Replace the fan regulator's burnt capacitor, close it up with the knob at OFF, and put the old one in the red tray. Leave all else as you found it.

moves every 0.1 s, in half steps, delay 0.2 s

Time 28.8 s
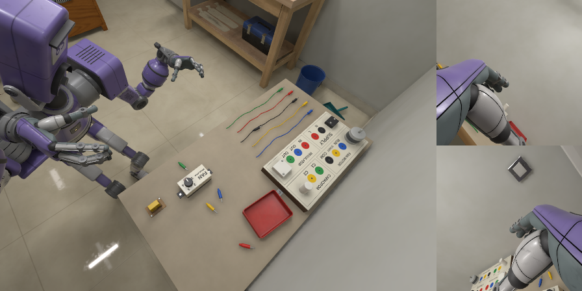C561 R440592310587519545546501411096t515488623i521606624m504606625r487607622e368617247 L474645414511498401405531489096t515512623i521394624m504394625r487393622e400709436

hold
E489501
E464505
E432510
E406513
E398514
E413512
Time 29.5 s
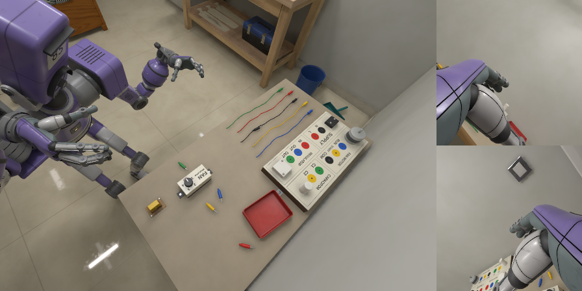C561 R440592310587519545546501411096t515488623i521606624m504606625r487607622e368617247 L474645414511498401405531489096t515512623i521394624m504394625r487393622e400709436

E445508
hold
hold
hold
hold
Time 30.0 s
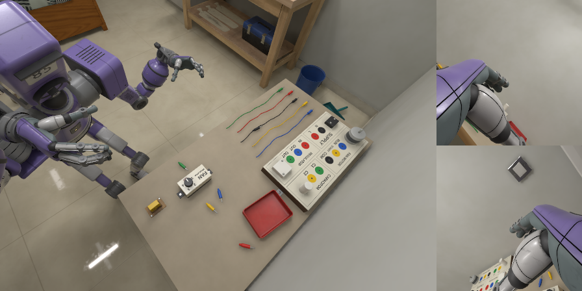C561 R440592310587519545546501411096t515488623i521606624m504606625r487607622e368617247 L474645414511498401405531489096t515512623i521394624m504394625r487393622e400709436

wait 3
B500503498
B501507494
B502513489
B503518485
B503522482
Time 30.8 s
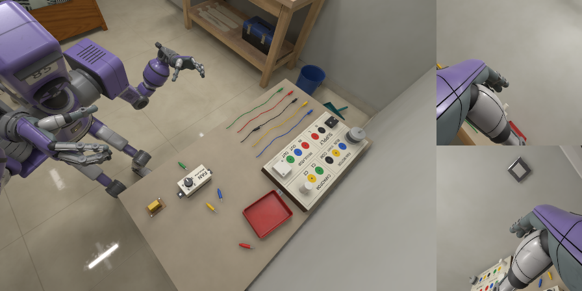C561 R440592310588519544545501411096t515488623i521606624m504606625r487607622e368617248 L476645414510498401405531490096t515512623i521394624m504394625r487393622e401709437

B504526479
B504530475
B505532473
B505535471
B506536470
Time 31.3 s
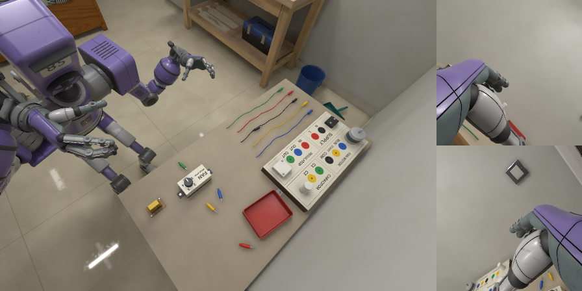C561 R443592314591519538538501408096t515488623i521606624m504606625r487607622e367617257 L487645415502498400405531497096t515512623i521394624m504394625r487393622e413709443

B506538469
B506538469
B506537469
B506536469
B505534472
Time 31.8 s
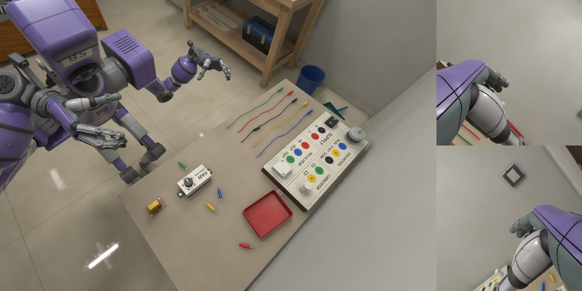C561 R449592319594519527527501404096t515488623i521606624m504606625r487607622e366617271 L504645414491498400405531508096t515512623i521394624m504394625r487393622e432709450

B505531474
B504529476
B504525480
B503521483
B502516486
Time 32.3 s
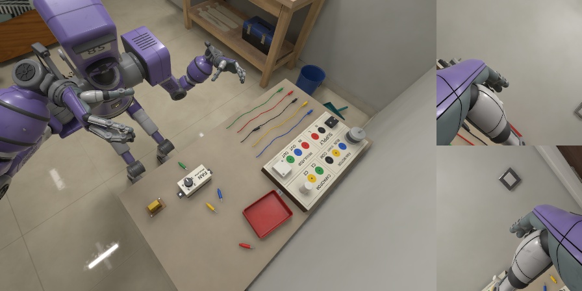C561 R454592323597519518518501402096t515488623i521606624m504606625r487607622e367617283 L518645412481498402406531517096t515512623i521394624m504394625r487393622e451709455

B501511490
B501506495
hold
hold
hold
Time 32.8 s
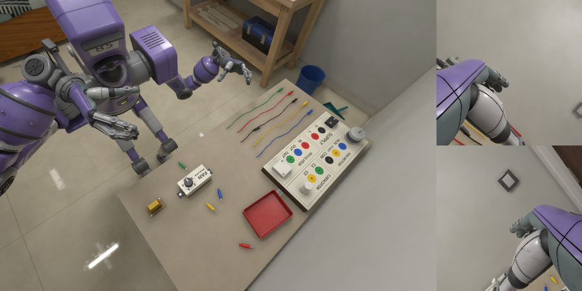C561 R456592325597519514514501401096t515488623i521606624m504606625r487607622e368617289 L523645411478498403407531521096t515512623i521394624m504394625r487393622e460709457

hold
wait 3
Li499500500m500505500r500501500
Li497500500m500529496r500518501
Li495500500m501554477r501547490
Li495500500m502553460r502563461
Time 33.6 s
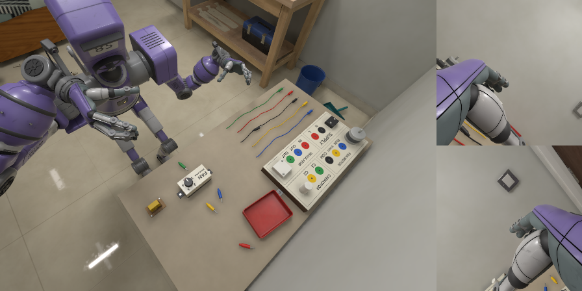C561 R456592324597519514514501401096t515488623i521606624m504606625r487607622e368617289 L523645411478498403407531521096t515512623i521394624m504395625r487393622e460709457

Lm502533455r502546449
Lm501511470r502520456
hold
Lr500500492
hold
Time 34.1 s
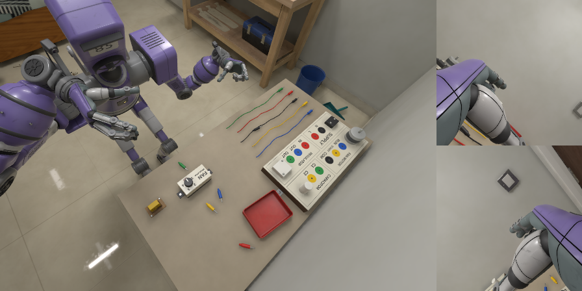C561 R456592324597519514514501401096t515488623i521606624m504606625r487607622e368617289 L523645411478498403407531521072t515512623i515395624m506456578r490460574e460709457

hold
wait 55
L501500496500502500500
L501500486500504503500
L502500471499508504500e514502485
L501500458500512507500e522504474
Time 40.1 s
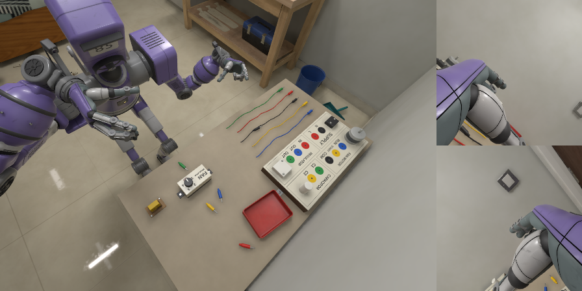C561 R456592324597519514514501401096t515488623i521606624m504606625r487607622e368617289 L523645411477498403407531521072t515512623i515395624m506456575r490460566e460709457

L501500446500516510500e527504470
L497498433502518511500e532502467
L494496421502522511500e539500462
L489492407503524512500e544496455
L484488398508526513500e550492450
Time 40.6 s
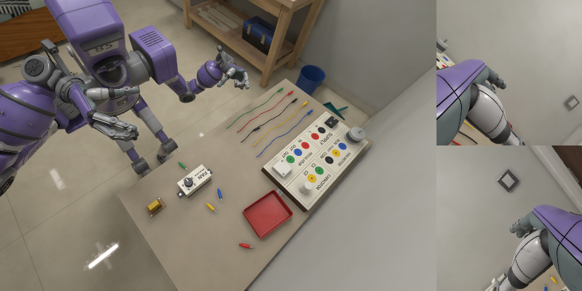C561 R456592324597519514514501401096t515488623i521606624m504606625r487607622e368617289 L523645399466496406408524532072t515512623i515395624m506456575r490460566e466709450

L474484391510528513500e553488445
L465480386513530512500e556484442
L457478383517528510500e558476439
L449476384522526507500e558470439
L442478387525522504500e557464437
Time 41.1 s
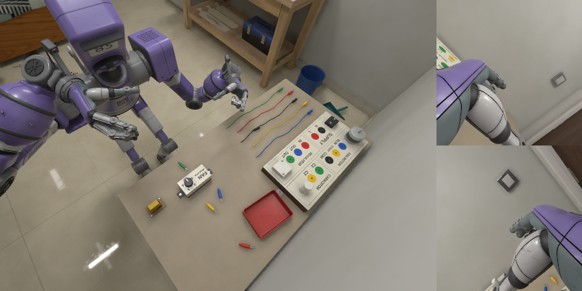C561 R456592324597519514514501401096t515488623i521606624m504606625r487607622e368617289 L516642372443497418418511556072t515512623i515395624m506456575r490460566e479707437

L434478388529520502500e558458436
L431482396530516500500e555452439
L429486405531510496500
L429492412533506490500
L433498420532500487500e547436448
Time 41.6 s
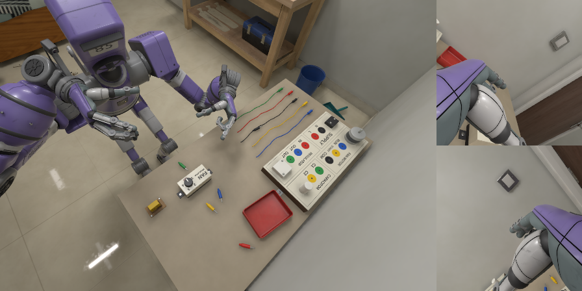C561 R456592324597519514514501401096t515488623i521606624m504606625r487607622e368617289 L499637343428512432431493572072t515512623i515395624m506456575r490460566e494697420

L441504431531494486500e541434456
L450508440528490483500e537432460
L457510448524486481500e533430462
L466514455523482480500e530432467
L478514463518478479500e525434474
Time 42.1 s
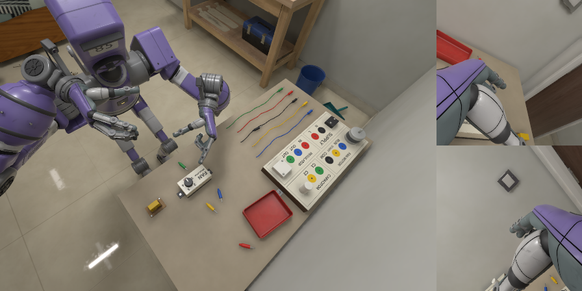C561 R456592324597519514514501401096t515488623i521606624m504606625r487607622e368617289 L483638323431539439429481568072t515512623i515395624m506456575r490460566e506680407

L488514469516476479500e521436478
L496512475512478481500e518442483
L502512481509480482500e515446486
L506510485506480482500e513450490
L510506490502480484500e508458493
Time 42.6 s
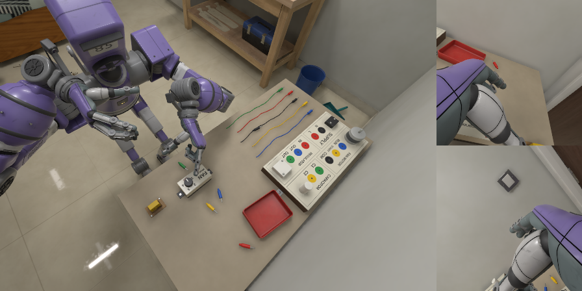C561 R456592324597519514514501401096t515488623i521606624m504606625r487607622e368617289 L478642313452560436415486550072t515512623i515395624m506456575r490460566e512663400

L512502491501484486500e506464495
L510502493501486488500e505470496
L508502496502490491500e502478494
L506500499500494493500e503484500
L503502500
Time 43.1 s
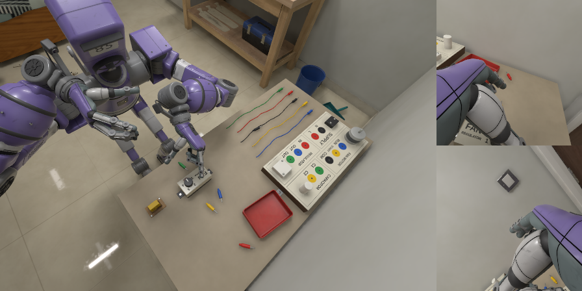C561 R456592324597519514514501401096t515488623i521606624m504606625r487607622e368617289 L482644310472567432406497535072t515512623i515395624m506456575r490460566e514652398

L501500498498498499500
hold
L500500500
hold
hold
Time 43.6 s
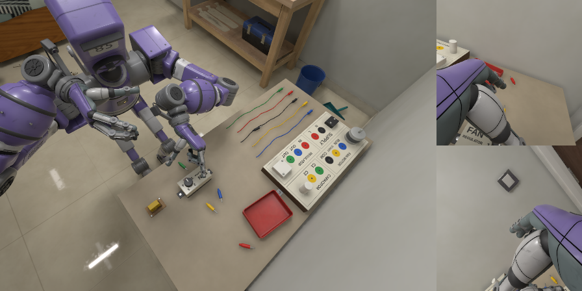C561 R456592324597519514514501401096t515488623i521606624m504606625r487607622e368617289 L483644310477568430405500532072t515512623i515395624m506456575r490460566e515650398

hold
R501516488498496503500t500501501i500499501m500498500r500498500 L500516500t500498501i500506502
R502534477497490508500t500505501i500495501m500495500r500495500 L500534500t500493502i500513502
R504556461495486514500t500504501 L500550500502500501500t500488501i500516501
R506572449491482518500t500507501i500493501m500495500r500495500 L499558502t500487501i500512500e501528518
R507586440490478520500i500495500m500495500r500495500 L499554502t500490500i500509500
R509592437489476522500t500503500i500498500m500499500 L500540500i500511500
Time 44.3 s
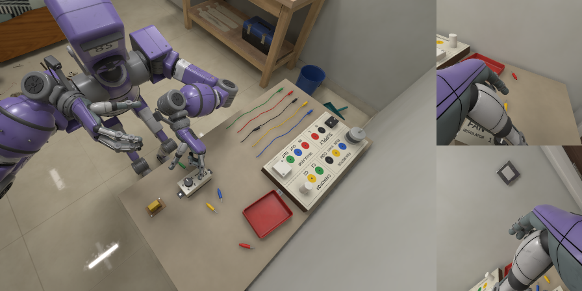C561 R456601319594527521522499402094t515492624i521601625m504602625r488602622e361624288 L483652310477568431405500532056t515505625i515410626m506456575r490460566e514654400

R508594436489474522500t500511501i500495501m500497500r500497500 L500522500i500510500
R508594436490474523500t500501500i500499500e448528519 Lt500498498i500504500
R509592437490476523500t500508501i500495500m500497500 Lt500493499i500503500
R509592437489476522500t500496499i500502499m500499500 Lt500490500
R510590440489476522500 Lt500496500i500506499
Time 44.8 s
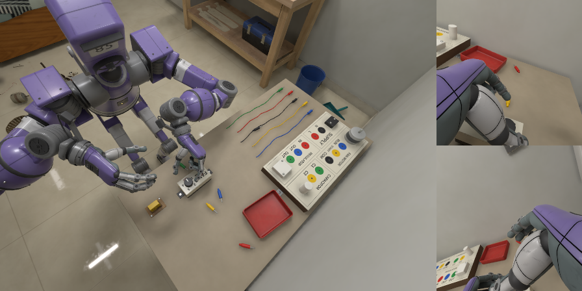C561 R458626303580547537544497410080t515501625i521594626m504597625r488597622e344638291 L482659310477568431405500532041t515495625i515421626m506456575r490460566e514659403

R509588442489478522500 Lt501479498i502523495m500500497r500500498
R508578449488480519500 Lt500497500i500499500m501500500r501500500
R507564458491482516500t500499500 Lt500498500i500497501
R507548468493486512500 Li499487502r500500501
R505536476496492509500
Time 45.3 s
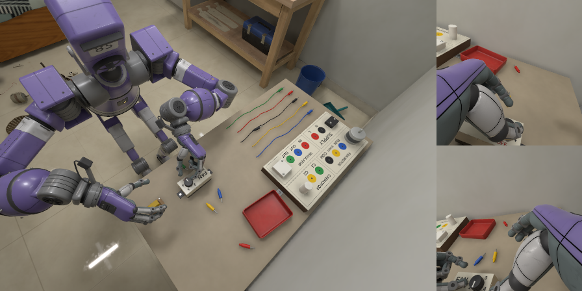C561 R460649288561564547562499421083t515498624i521596625m504596625r488597622e343644291 L482659310477568431405500532020t516479624i516432624m506456573r490460565e514659403

R501520488496496505500 Lm499500500
R500506497
hold
hold
L501514498t500494500i500505500
L500530497
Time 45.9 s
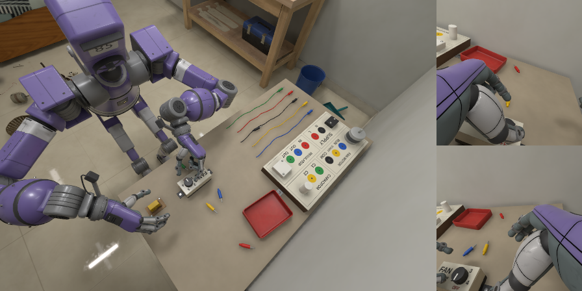C561 R460655284555568548566500425084t515497624i521596625m504596625r488597622e346646291 L482659310477568431405500532029t515483624i515423625m506456574r490460566e514659403

L500540497
L500542500t500496500i500505500
L500538500t500496500
L500532500t500496500i500505500
L500524500t500496500i500505500e501504508
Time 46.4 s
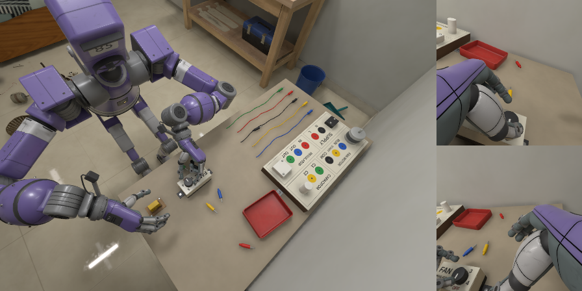C561 R460655284555568548566500425084t515497624i521596625m504596625r488597622e346646291 L482667309476568431405499532020t515478624i516428625m506456574r490460566e513663405

L500516500t500499500i500505500e502502507
L500510500t500492498i500508498
L500504500t502474491i503524491m500500497r500500498
Lt504459481i506538480r500500497
Lt505456478i508541477m500500497
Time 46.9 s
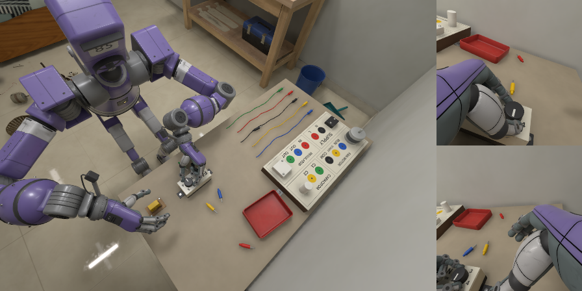C561 R460655284555568548566500425084t515497624i521596625m504596625r488597622e346646291 L482672309477568431405500532015t516475625i516432626m506456574r490460566e513666406

Li508541477m500500497r500500497
Lt505457478m500500497r500500497
Lm500500497
Lt505457478m500500497r500499497
L500498500
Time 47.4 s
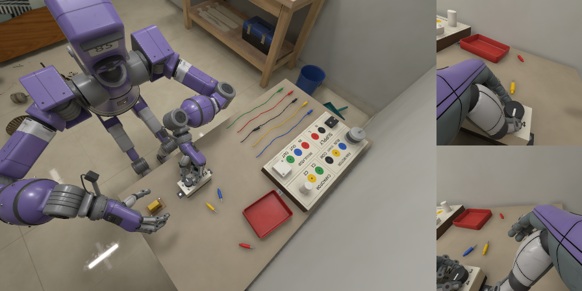C561 R460655284555568548566500425084t515497624i521596625m504596625r488597622e346646291 L482672310477568431405500532011t516472624i515434625m506456570r490460562e513666407

L497494500i508542477m500500497r500499497
L499490502
L499486502m500500497r500499498
L500482503
L500480503
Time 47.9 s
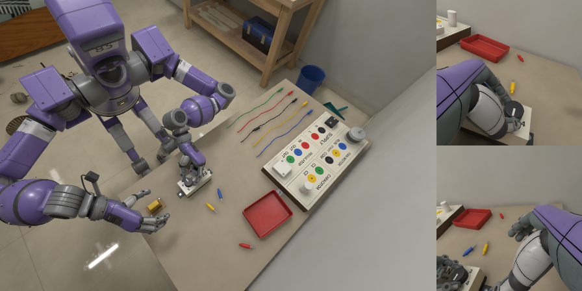C561 R460655284555568548566500425084t515497624i521596625m504596625r488597622e346646291 L482672310476569431405499532011t515471624i515433625m506456565r490459558e513666406

L501488506m500499499r500499499
L502494501
L502494501
L500494500
hold
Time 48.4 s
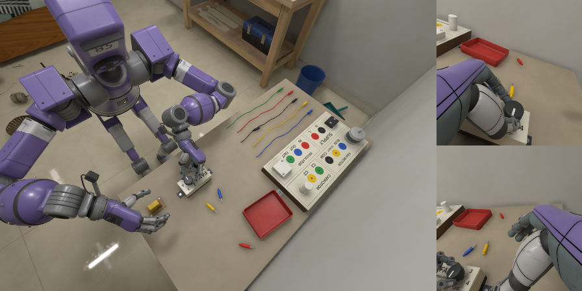C561 R460655284555568548566500425084t515497624i521596625m504596625r488597622e346646291 L482668310477568431405500532011t514470624i515433625m506455563r490457556e514664406

L500500500
hold
hold
R510504510 L512494517500506500500t506465484i506537483
R523510522 L528490536500514500500t505470487i505532486
R539518542499500502500e529502492 L547492558500522500500t505473490i505529489e529478609
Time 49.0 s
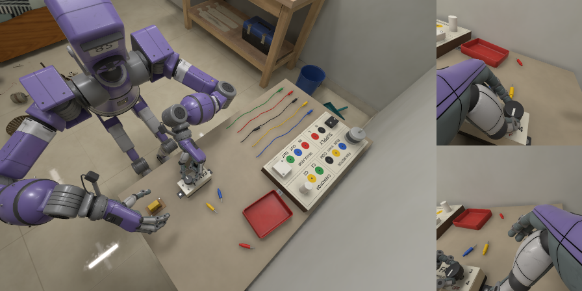C561 R460655284555568548566500425084t515497624i521596625m504596625r488597622e346646291 L482667310476568431405499532011t514470624i515433625m506455563r490457556e514664405

R549524554 L558496573500530500500t504475491i503526490e525468641
R558528563499500502500 L565498583500534500500t503477492i504524492e513460662
R561530565499500502500 L565502586500536500500t501478493i504523493e495452656
R559528561499500502500 L563510582500534500500t501479493i504522493e482448641
R552524554499502502500 L559524574499532502500t501480493i504521493
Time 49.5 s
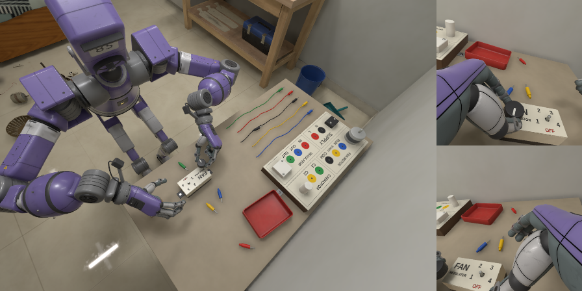C561 R472661297554569548566500425084t515497624i521596625m504596625r488597622e355648288 L495666328461569439416500554012t516472624i515433625m506455563r490457556e519658434

R542520547 L544542551499528502500
R536520539499500502500 L528558529500524500500t501481494
R528514529 L512558511500518500500i502520493
R520510520 L502552504
R510506513 L499538502i502520494
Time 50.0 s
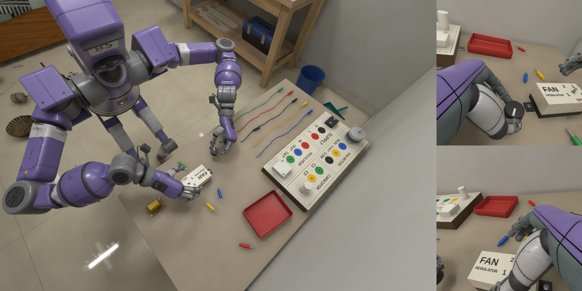C561 R485667310553571547566500425084t515497624i521596625m504596625r488597622e370652287 L506676343446568451432500573013t516472624i516433625m506455563r490457556e514649460

L500526500
L500514500
hold
hold
hold
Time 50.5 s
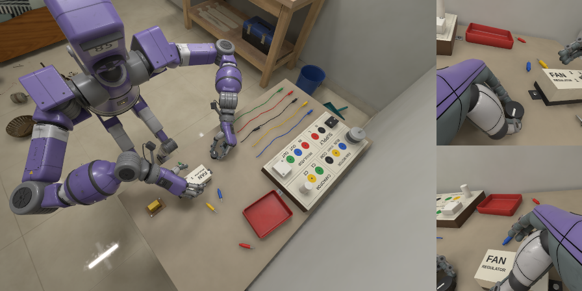C561 R487668312553571547566500425084t515497624i521596625m504596625r488597622e374653288 L506684343445568452434500575013t515472624i515433625m506455563r490457556e514652460

R500510500t500506500i500494500m500495500r500495500 L500500500500502500500t501490498i502510498
R500522500 L500502500t500501500i500501500
R500530500t500506500i500494500m500495500r500495500 Li500499500
R500528500t500505500i500494500m500495500r500495500 Lt500501500i500499500
R498524499t500505500i500494500m500495500r500495500 L500498500t500501500i500498500
R498520499t500505500i500494500m500495500r500495500 Lt500502500i500497500
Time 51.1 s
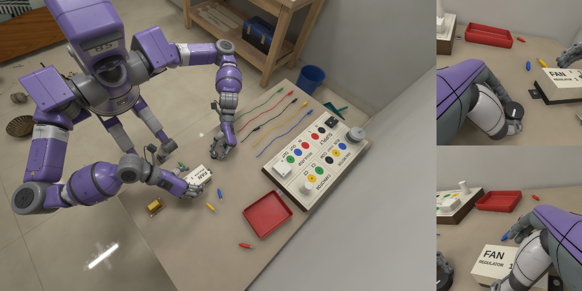C561 R487672312553571547566500425072t515503624i521590625m504591625r488592622e373655288 L506684343445568452434500575016t515475624i515432626m506455563r490457556e514652460

R500514500t500505500i500494500m500495500r500495500 Lt500508500i500492500m500501504r500502504
R500508500t500505500i500495500m500495500r500495500 L500496500t500507500i500494500m500502507r500501505
R500504500t500505500i500495500m500495500r500495500 L500488500m500502508r500501505
R500502500t500504500i500500501m500495500r500495500 L500476500m500500506r500501506
Rt500499500m500495500r500495500 L500464500m500499505
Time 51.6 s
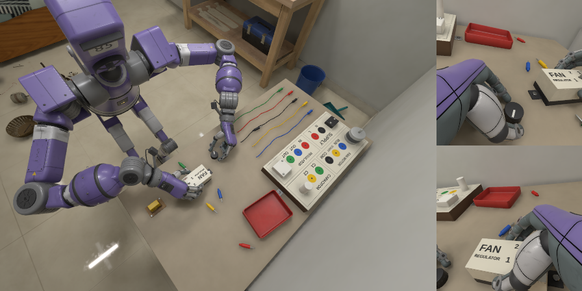C561 R486676312553570547566500425057t515511624i521582625m504583625r488584622e373658289 L506683343445568452434500575025t515481624i515424626m506457568r490458560e514652460

Rt500509500i500495500m500498500r500499500 L500462500r500501504
Rt501528495i499484497m500493498r500497500 L500474500
Rt503544487i499475494m500488497r500494499 L500490500
Rt504547484i499473494m500486497r500493499
Rt504548483i500471493m500484496r500492499
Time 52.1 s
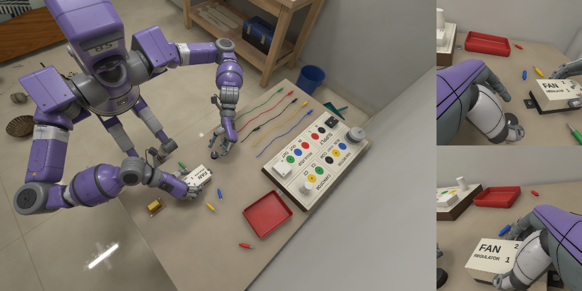C561 R486676312553571547566500425053t515513624i521581625m504581625r488581622e373658289 L506676343445568452434500575027t515482624i515424626m506456574r490460566e514650460

R500500500
R500496500
R500492500 L500498500
R500490500 L500490500
R500488500 L498480499
R500484500 L496470495
R500482500 L496466489
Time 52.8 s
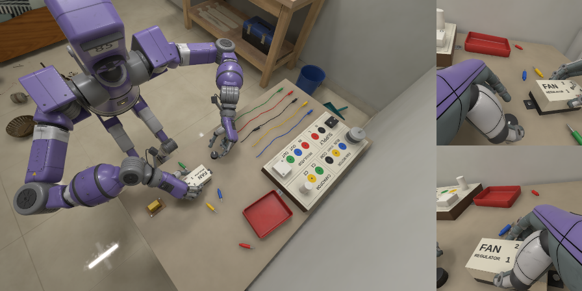C561 R486676312553571547566501425051t515514625i521580625m504581625r487581622e373658289 L507675343445568452434499575027t515482624i515424626m506456574r490460566e514650460

R498486499 L491470476
R498494499 L488478459
R500480500 L488488453
R500460497 L486496455e513510452
R499444484 L488500463
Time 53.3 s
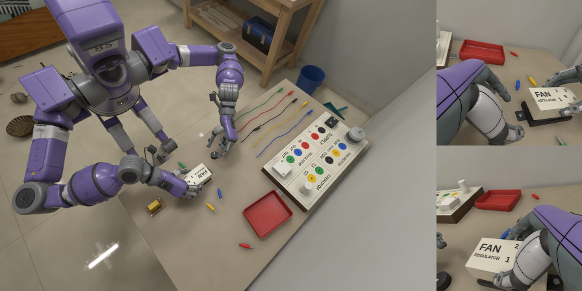C561 R487673312553571547566500425051t515514625i521580625m504581625r487581622e373656288 L505668338445568452434499575027t515482624i515424626m506456574r490460566e516651454

R499440464 L490502467
R497456433 L492504471
R495480406 L492504474
R495500394 L494502481
R496504392 L495500486
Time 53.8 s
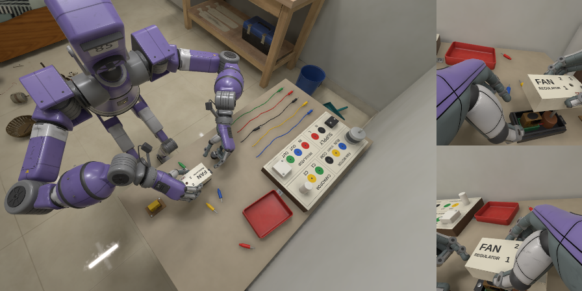C561 R486660304553571547566500425051t515514625i521580625m504581625r487581622e373650287 L502667328444568452434499576027t515482624i515424626m506456574r490460566e519654443

R496504392 L498500493
R496504395
R496504402
R496504415
R498504436
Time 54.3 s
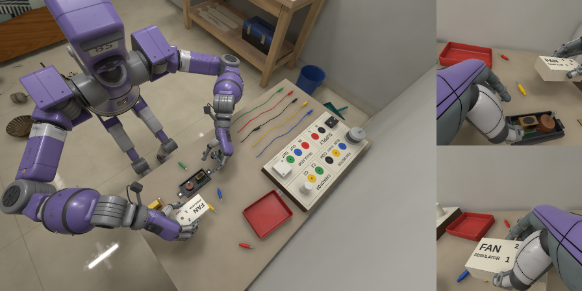C561 R485661276553570547566500425051t515514625i521580625m504581625r487581622e372649287 L501668325445568452434500575027t515482624i515424626m506456574r490460566e519655439

R499504452
R500500473
hold
hold
hold
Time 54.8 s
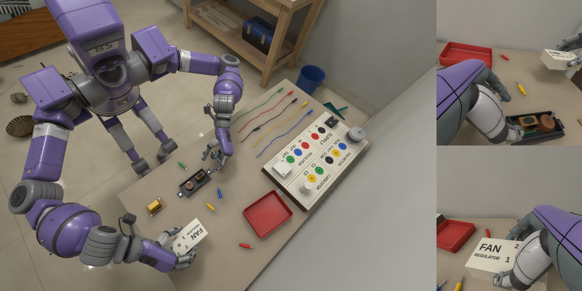C561 R484662260553570547566500425051t515514625i521580625m504581625r487581622e377649287 L501668325445568452434500575027t515482624i515424626m506456574r490460566e519655439

L493508492t500495500i500506500
L485516486
L477522480i500506500
L474524478t500496500i500506500
L476524479t500496500i500506500
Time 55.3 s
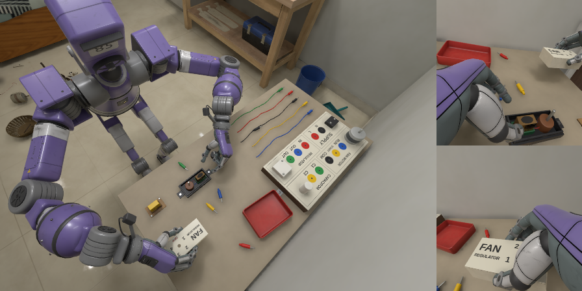C561 R485662260553571547566500425051t515514625i521580625m504581625r487581622e377649287 L499669323445568452434499575022t515479624i515428626m506456574r490460566e519656438

L479524482i500506500
L485522486t499496500i500507500
L490520490501500498500t500496500i501507500
L495516494t500496500i501507500
L495512496t500496500i501507500
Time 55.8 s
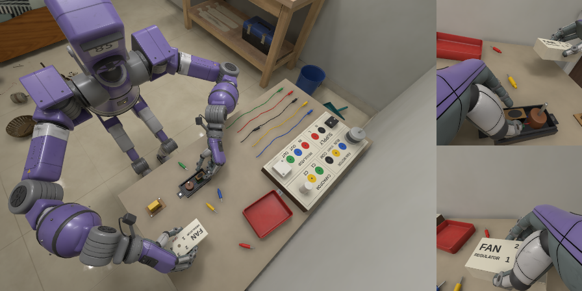C561 R485662260553571547566500425051t515514625i521580625m504581625r487581622e377649287 L493675318444568452434499575013t515474624i515436626m506456574r490460566e518661433

L497506498t500495500i500502499
Lt500493498i501509497
Lt502481493i504522490m500500497r500500498
Rt502547482r501492499 Lt503470487i506533483r500500497
Lt504467485i506534481m500500497
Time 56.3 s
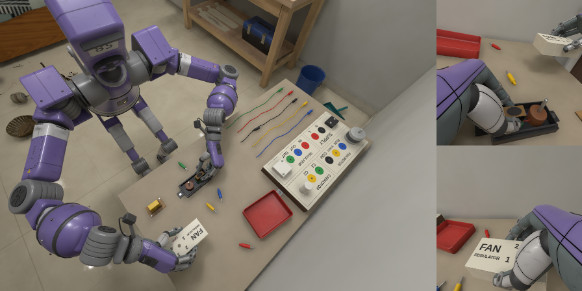C561 R485662260553571547566500425051t515514625i521580625m504581625r487581622e377649287 L493678317445569453434500575006t515470625i516441626m506456574r490460566e518662431

Li503534481m500500497r500500497
Lm500500497r500500497
Lm500500497
L500498500m500500497r500499497
L500488500
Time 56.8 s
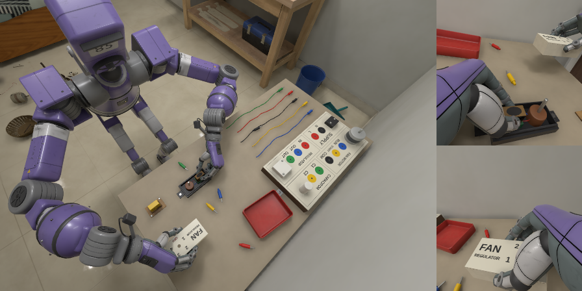C561 R485662260553570547566500425051t515514624i521580625m504581625r488581622e377649287 L493678317445569452434500575004t515469624i516442625m506456569r490460561e518662431

L499474502m500500497r500499497
L502456501498496499500
L507442498500492500500t505468486m500500497r500499498
L525432486500482500500e510468477
L546434475500472500500
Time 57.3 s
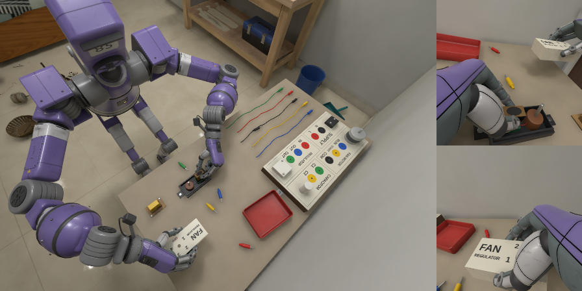C561 R485662260553570547566500425051t515514624i521580625m504581625r488581622e377649287 L493673317446569452434500575004t515468624i516442626m506456565r490458557e518660431

L568452463500466500500m500499499r500499499
R500500500 L579472454500464500500
L587486450500464500500
L590494450500464500500
L590498450498464499500e494490448
